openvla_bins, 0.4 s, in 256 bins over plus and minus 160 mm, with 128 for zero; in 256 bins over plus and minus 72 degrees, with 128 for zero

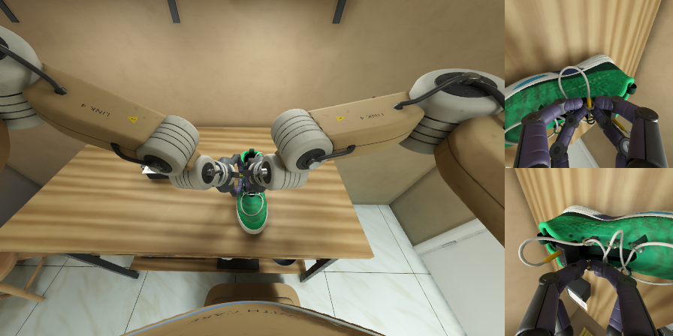R -16 24 528, -31 8 95, -4 99 -10, 2, tips 0 -9 146, 0 10 147. L -33 26 544, 34 7 94, 2 -100 7, 16, tips 0 16 130, 0 -16 130. Base. Head 0 48. Camera 520, 0 -67 -75

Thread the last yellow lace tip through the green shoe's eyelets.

131 128 127 128 128 129 0 128 128 128 128 128 128 125 128 125 128 128 128 32 128 128 128 128 128 128 128 128 128 128 128
